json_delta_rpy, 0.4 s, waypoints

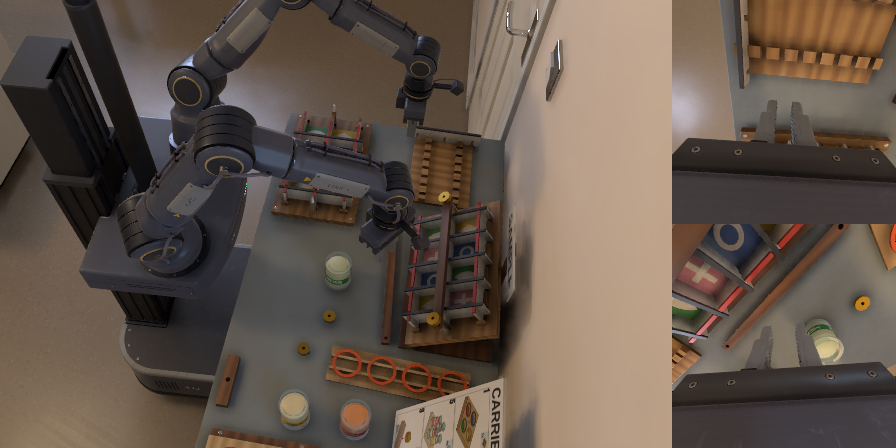R 522 -150 131, 0 0 -100, -64 -76 0, 26. L 567 220 105, 0 0 -100, -6 -100 0, 16. Base. Camera 482 -830 1245, -5 55 -83, 99 11 1

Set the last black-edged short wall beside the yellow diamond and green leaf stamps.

{"right": {"position": {"x": -0.1, "y": 0.0, "z": 0.4}, "rotation": {"roll": -0.1, "pitch": -0.2, "yaw": 0.4}}, "left": {"position": {"x": 66.1, "y": 51.0, "z": -10.7}, "rotation": {"roll": -0.2, "pitch": -0.1, "yaw": -0.4}}, "base": {"forward": 0.0, "left": 0.4, "turn_left": 0.0}}
